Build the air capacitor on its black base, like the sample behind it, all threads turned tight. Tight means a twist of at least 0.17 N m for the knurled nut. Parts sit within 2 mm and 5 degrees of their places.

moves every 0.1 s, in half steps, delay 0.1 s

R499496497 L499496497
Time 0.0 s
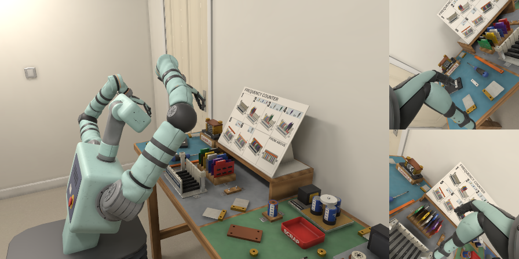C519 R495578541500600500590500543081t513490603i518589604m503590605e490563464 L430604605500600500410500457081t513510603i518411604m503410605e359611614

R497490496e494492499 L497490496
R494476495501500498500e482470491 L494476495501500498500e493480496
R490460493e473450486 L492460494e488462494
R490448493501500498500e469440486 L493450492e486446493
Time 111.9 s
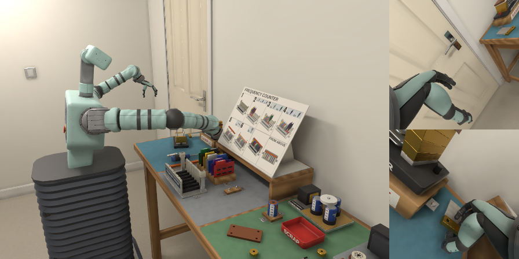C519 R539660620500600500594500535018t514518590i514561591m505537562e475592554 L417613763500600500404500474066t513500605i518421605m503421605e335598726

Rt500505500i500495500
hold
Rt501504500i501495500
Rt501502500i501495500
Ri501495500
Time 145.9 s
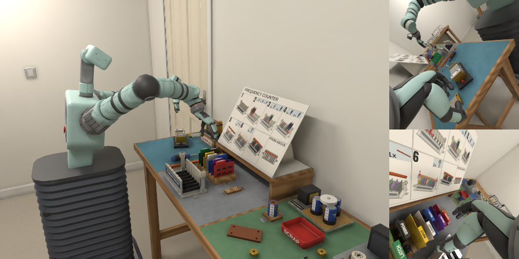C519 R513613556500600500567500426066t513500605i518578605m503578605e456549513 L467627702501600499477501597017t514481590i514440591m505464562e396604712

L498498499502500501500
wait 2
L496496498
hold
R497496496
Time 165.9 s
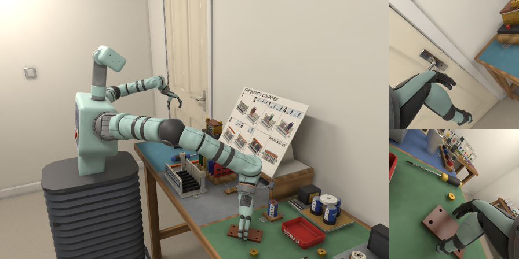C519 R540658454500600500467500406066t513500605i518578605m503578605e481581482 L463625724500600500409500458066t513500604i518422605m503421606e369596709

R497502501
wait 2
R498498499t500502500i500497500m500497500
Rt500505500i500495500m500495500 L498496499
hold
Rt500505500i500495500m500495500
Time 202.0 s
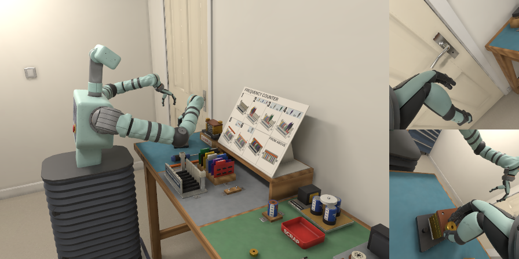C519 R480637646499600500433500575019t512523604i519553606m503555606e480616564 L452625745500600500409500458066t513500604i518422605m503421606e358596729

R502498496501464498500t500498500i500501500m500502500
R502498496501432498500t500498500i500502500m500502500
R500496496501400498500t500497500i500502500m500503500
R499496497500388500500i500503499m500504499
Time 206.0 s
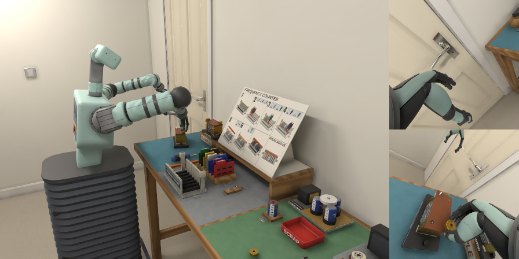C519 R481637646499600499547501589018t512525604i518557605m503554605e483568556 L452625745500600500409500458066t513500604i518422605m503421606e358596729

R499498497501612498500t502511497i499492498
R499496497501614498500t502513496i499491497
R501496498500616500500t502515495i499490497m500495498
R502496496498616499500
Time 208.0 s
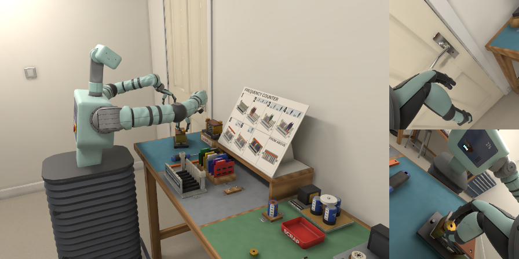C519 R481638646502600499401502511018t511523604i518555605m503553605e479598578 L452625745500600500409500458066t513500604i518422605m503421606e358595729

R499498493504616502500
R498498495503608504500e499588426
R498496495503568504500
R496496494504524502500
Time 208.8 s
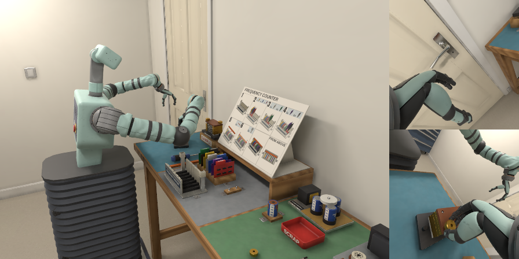C519 R481638646500600500435500576018t513525604i518556605m503554605e480615562 L452625745500600500409500458066t513500604i518422605m503421606e358596729

R496496496500494500500t499500500i500501500m500501500
R496498496500480500500t500499500i500501500m500502500
R496498496501462498500t500499500i500502500m500502500
R497498496501430498500t501498500i500503500m500502500
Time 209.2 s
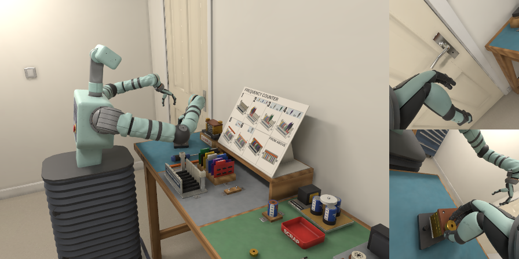C519 R481638645500600500424501565022t511523605i518558605m503556606e481611565 L452625745500600500409500458066t513500604i518422605m503421606e358596729

R499498497500402500500t501497500i500504500m500504500
R499496497500390500500t500497500i500502500
R499496497500386500500i501500500m500502500
R499494497500384500500i500499500m500501500
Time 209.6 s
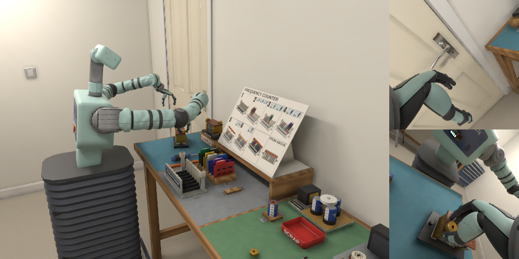C519 R481638645500600500400500491028t512520605i518561605m503560606e477593583 L452625745500600500409500458066t513500604i518422605m503421606e358596729

R497494496500386500500t500499500
R498494495501386498500
R498494495501386498500
R498496495501384498500t501500500
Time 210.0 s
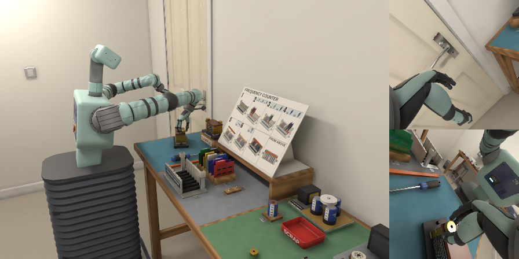C519 R481637646500600501442500418029t512519605i518560605m503560606e464582601 L452625745500600500409500458066t513500604i518422605m503421606e358596729

R499498493499384497500
R499498493498386499500e503464490
R498498495500386500500
R499498497500386500500
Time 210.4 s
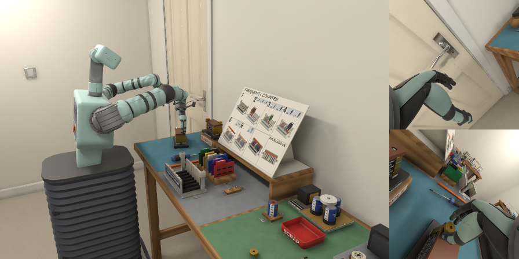C519 R481638645500600500526500404029t513518605i518560605m503560606e465572598 L452625745500600500409500458066t513500604i518422605m503421606e358596729

R499496497501388498500
R497496496500388500500t499501500
R497496496500386500500e534476441
R499498497500388500500
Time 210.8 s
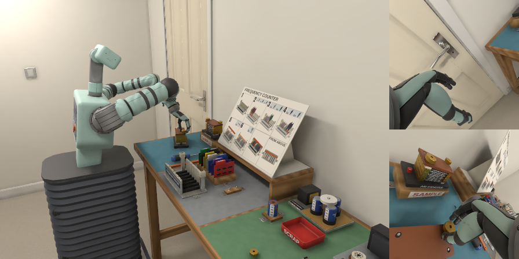C519 R481637645500600500591500458029t513519605i518560605m503560606e471564587 L452625745500600500409500458066t513500604i518422605m503421606e358596729

R499498497500388500500
R499498497500388500500
R498498499501388503500e541518409
R498498499501388503500
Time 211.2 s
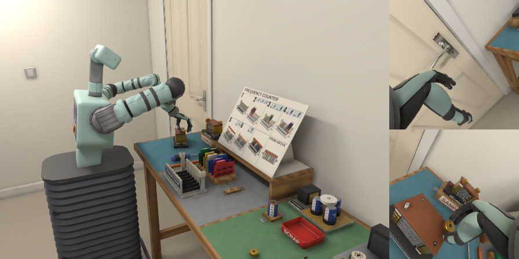C519 R481638646500600499591500542028t512519605i518560605m503560606e479563569 L452625745500600500409500458066t513500604i518422605m503421606e358596729

R499498497502386501500
R500498496499388502500
R499498497501396503500
R502496501504436502500
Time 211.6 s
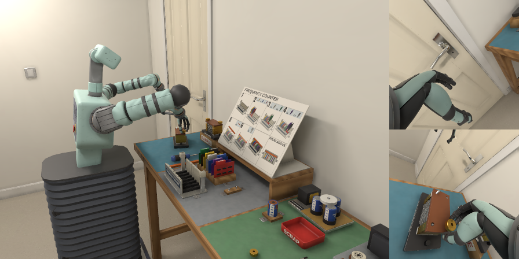C519 R481638645501600499529501596028t512519605i518560605m503560606e483568554 L452625745500600500409500458066t513500604i518422605m503421606e358596729

R503496499504478502500
hold
hold
hold
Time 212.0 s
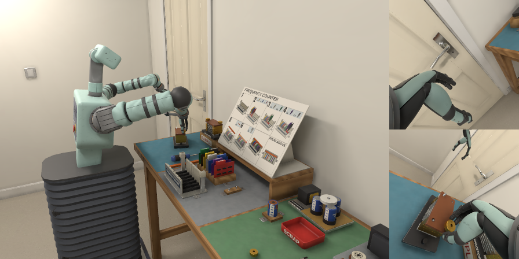C519 R481637646500600500519500598028t512519605i518560605m503560606e483569553 L452625745500600500409500458066t513500604i518422605m503421606e358596729

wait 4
Rt500506500i500495500m501494500
hold
R499498497500502500500i500495500m500494500
Rt500500499i500499500m500494500
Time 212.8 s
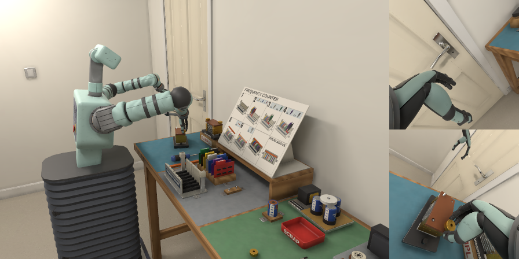C519 R481638646500600500519500598021t512523605i518557606m504556606e483569553 L452625745500600500409500458066t513500604i518422605m503421606e358596729

R497498496500502500500t500504499i500497499m500498499
R497498496500504500500t501510497i499493498m500497498
R498498495500514500500t502517495i499489497m500496497
R498498495500532500500t502517495i499488497m500494498
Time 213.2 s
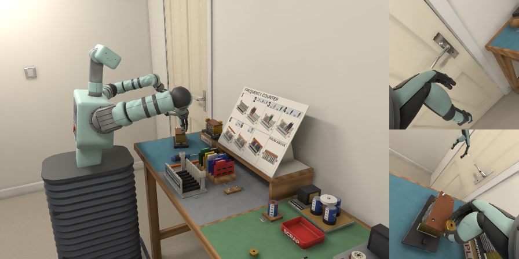C519 R481638646500600500523500597019t512524604i518556605m503554605e483568553 L452625745500600500409500458066t513500604i518422605m503421606e358596729

R497498496500566500500
R499498497500598500500m501494498
R501498498500612500500i499487496
R501498498501616498500
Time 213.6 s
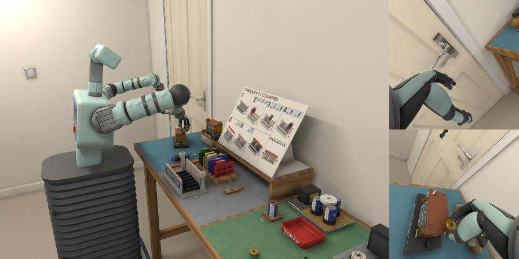C519 R481638645499600500571501570018t512525604i518556606m503554605e481565563 L452625745500600500409500458066t513500604i518422605m503421606e358596729

R502498496499616497500
R500496496498616499500
R500498496500616500500i500490497m500497499
R501498494500614500500
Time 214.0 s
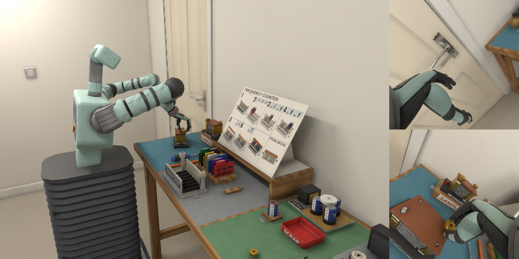C519 R481638646500600501599500490018t512524605i518555605m504553605e473563583 L452625745500600500409500458066t513500604i518422605m503421606e358596729

R501496494498614499500e466532568
R501498494498614499500
R501498494500616500500
R501498494500616500500
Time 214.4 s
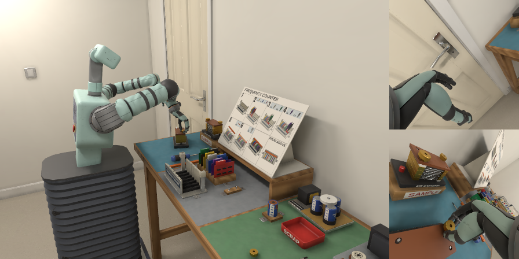C519 R481638646500600500556500417018t511523605i518554605m504552605e466570596 L452625745500600500409500458066t513500604i518422605m503421606e358595729

R501498494502614501500
R499498493502614501500
R499498493502614501500
R499498493500612500500t505519495i499493498
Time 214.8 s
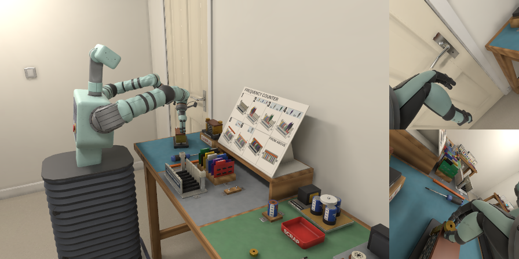C519 R481638646500600500472500404018t510523605i518554605m504553605e463579601 L452625745500600500409500458066t513500604i518422605m503421606e358595729

R499498493500614500500
R497500492502614501500e556548441
R498500490502614501500
R500498491502616501500t506518494i499492497
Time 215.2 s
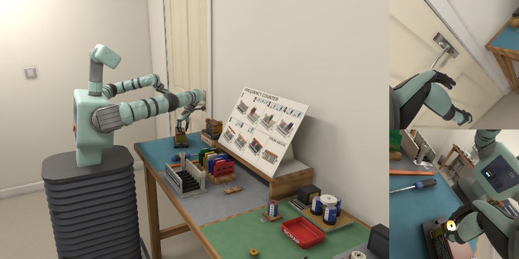C519 R481638646501600499409500458018t511523605i518554605m504553605e473589590 L452625745500600500409500458066t513500604i518422605m503421606e358595729

R499498493502616501500
R498498495504616500500t507519494
R498498495504616500500e515596407
R498498495504608502500
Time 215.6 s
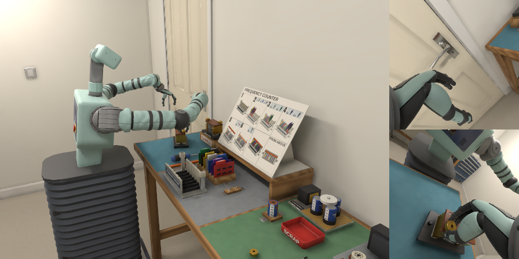C519 R481638646501600499410502543018t511524604i518554605m503554605e481607568 L452625745500600500409500458066t513500604i518422605m503421606e358595729

R498496495504568502500
hold
R499496497502504501500t506517495m500494498
hold
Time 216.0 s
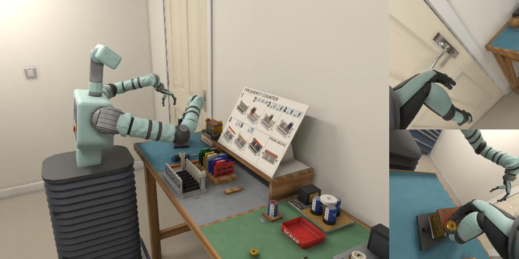C519 R481638646500600499434500575018t511524604i518555605m503555606e481613562 L452625745500600500409500458066t513500604i518422605m503421606e358595729

R498496495503500499500
hold
hold
R498496495501498498500t504513496i500492498m501496498
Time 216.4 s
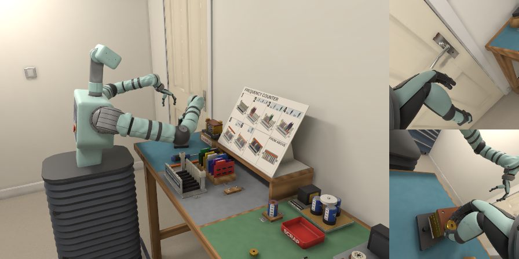C519 R481638646499600500435500576018t512524604i518555605m503554605e481614562 L452625745500600500409500458066t513500604i518422605m503421606e358595729

R498498495501494498500t501504499i500497499m500499499
R498496495503480499500t500499500i500501500m500501500
R498496495503462499500t500499500i500501500m500501500
R498498495501430498500t500498500i500502500m500502500
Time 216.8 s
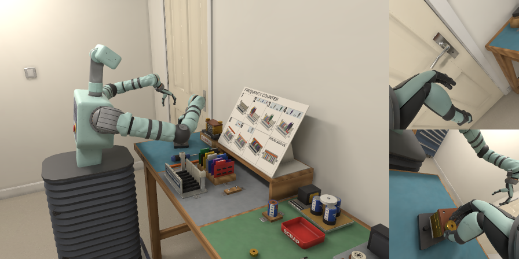C519 R481638645500600500424500565021t512523605i518557605m503556606e481611564 L452625745500600500409500458066t513500604i518422605m503421606e358595729

R499498497501402498500t500498500i500502500m500502500
R498498499500388500500t500496500i500503500m500503500
R498496499500386500500i500501500
R499494497501386498500
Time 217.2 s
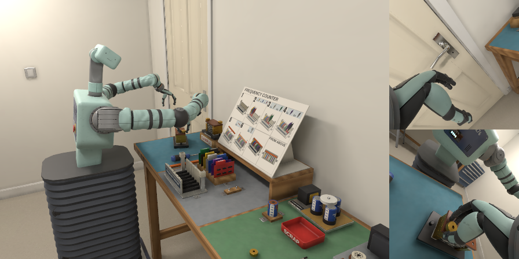C519 R481638645499600500400499490027t512519605i518559605m503559605e477593584 L452625745500600500409500458066t513500604i518422605m503421606e358596729

R498494495501386498500i500499500
R498494495501386498500i499500500m500501500
R500496496501384498500t501500500i500501500
R499498493499384497500m501500500
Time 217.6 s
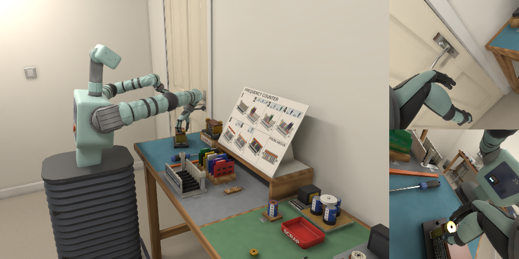C519 R481638646500600501442500418028t512519605i517559605m503560605e464582601 L452625745500600500409500458066t513500604i518422605m503421606e358595729

R499498493499384497500
R499498493500386500500e504462491
R498498495500386500500
R499498497500386500500
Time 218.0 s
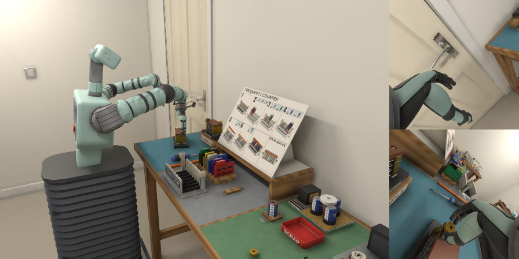C519 R481638645500600500526500403029t513518605i518560605m504560605e464572598 L452625745500600500409500458066t513500604i518422605m503421606e358596729

R499496497501386498500
R497496496501388498500e530470450
R497496496500388500500t500501500
R499498497499388502500
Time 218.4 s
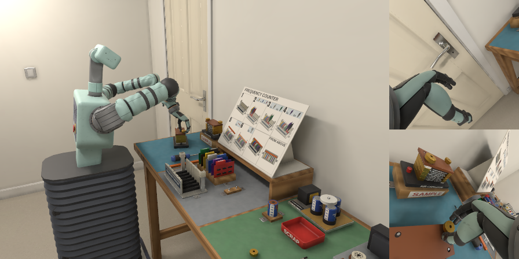C519 R481638645501600500591500458029t513518605i518560605m504560605e470564587 L452625745500600500409500458066t513500604i518422605m503421606e358596729

R498498499499388502500e539496426
R498498499500388500500
R499498497502388501500
R497498496501388503500
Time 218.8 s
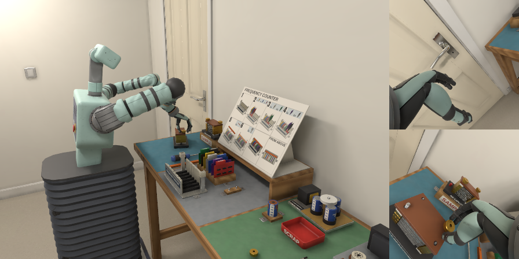C519 R481638645500600499591500542029t513519605i518560605m504560605e479563569 L452625745500600500409500458066t513500604i518422605m503421606e358596729

R499498497501388503500
R499498497502388501500
R502498496502396501500
R503496499502436501500
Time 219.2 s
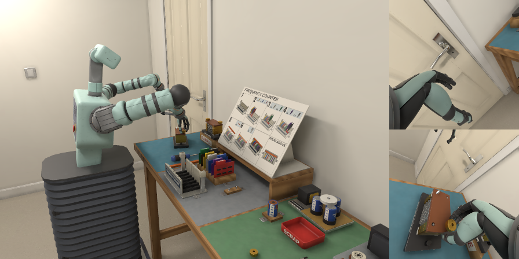C519 R481638645501600499529501596029t513519605i518560605m504560605e483567554 L452625745500600500409500458066t513500604i518422605m503421606e358596729

R503496499504478502500
R499498497501496503500
hold
hold
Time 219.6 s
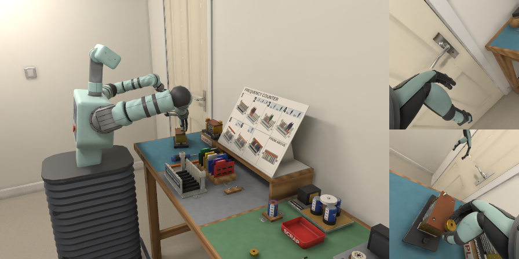C519 R481638645500600500519500598029t513519605i518560605m504560605e483568553 L452625745500600500409500458066t513500604i518422605m503421606e358595729

R499498497500502500500t500503500i500499500m500497500
Rt500506500i500496500m500495500
R498496499500502500500m500495500
Rt500505500i500501500m500494500
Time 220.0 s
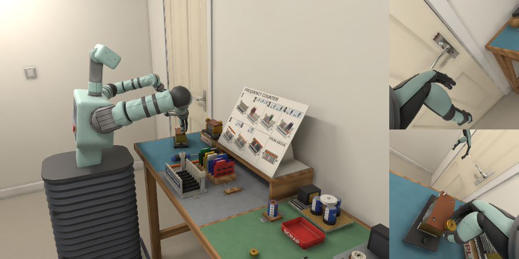C519 R481638646500600500520500598022t513523605i518558605m504556606e483568553 L452625745500600500409500458066t513500604i518422605m503421606e358595729

R499498497500502500500t500502500m500500499
R500498496500504500500t500506498i500496499m500498499
R497498496500514500500t501511497i500492499m500496498
R499498497500532500500t500507498i500494499m500497499
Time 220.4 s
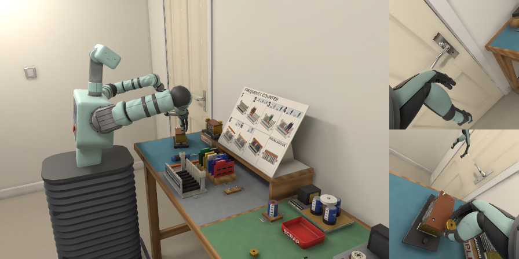C519 R481638645500600500525500597019t513525604i518558605m504555605e483567554 L452625745500600500409500458066t513500604i518422605m503421606e358595729

R499498497500566500500t501507498i499494499m500496499
R499498497500598500500t501509497
R499496497500612500500t502511497i499493498m500496499
R499496497501616498500t502513496i499492498
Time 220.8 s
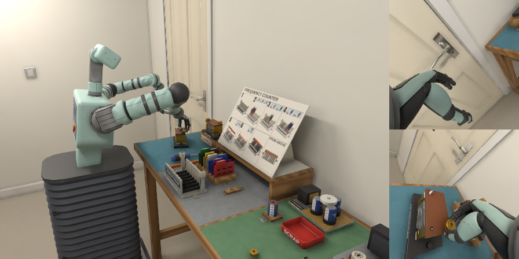C519 R481638645499600500579501562018t513525604i518557605m503554605e481564564 L452625745500600500409500458066t513500604i518422605m503421606e358596729

R501498498501616498500t502514495i500491497m500496498
R502496496500616500500t502515495
R502496496498616499500t502516495
R502496496498616499500i499493498
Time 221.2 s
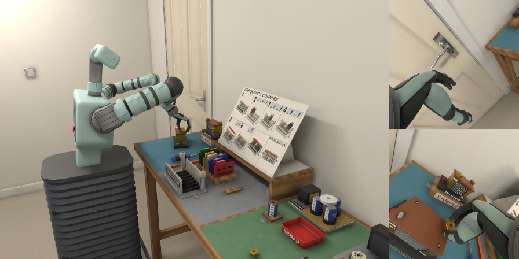C519 R481638645500600500598500479018t512523604i518555604m503552604e472563583 L452625745500600500409500458066t513500604i518422605m503421606e358596729

R501496494500616500500
R501496494500614500500e470540559
R501498494500614500500
R501498494500616500500
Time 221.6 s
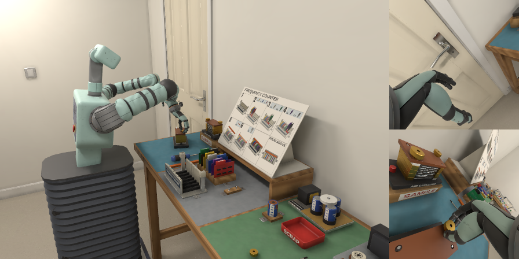C519 R481638646500600500547500412018t511523604i518555604m503552604e466570596 L452625745500600500409500458066t513500604i518422605m503421606e358596729

R501496494500616500500t504517495m500499500
R499498493502614501500
R499498493502614501500
R499496493502616501500
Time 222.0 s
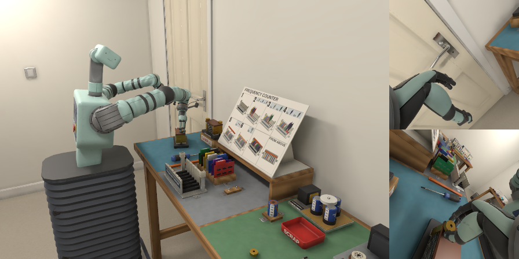C519 R481638646501600500462500407018t511523604i518554604m503553604e462579602 L452625745500600500409500458066t513500604i518422605m503421606e358596729

R499498493502614501500
R498500490502614501500t506518494
R498498490502616501500e569556412
R497498492504616502500t506517495
